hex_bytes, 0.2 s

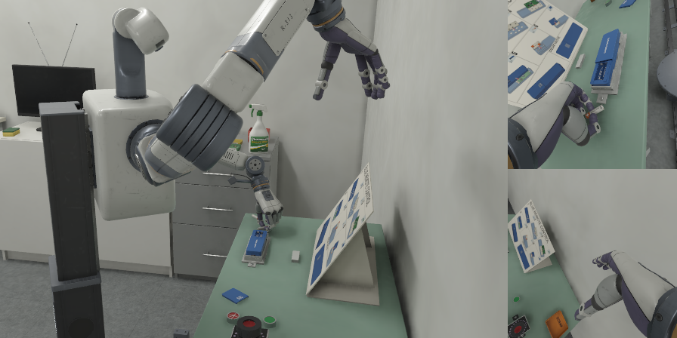R 175 146 926, 0 100 0, 91 0 40, 96, tips 15 -12 123, 21 106 124, 4 106 125, -13 107 122, -28 104 102. L 59 727 1557, 0 100 0, -51 0 86, 0, tips 18 -35 106, 19 -55 108, 7 -43 68, -9 -40 60, -21 -39 55. Base. Camera 733, 1 31 95, 100 -3 0

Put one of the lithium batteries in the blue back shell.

8008008008008008000008008008008008008008008008008008008008008008008037FD78E800800800FFF8008008008008008008007F97F48008008007FD7F97F3800800800
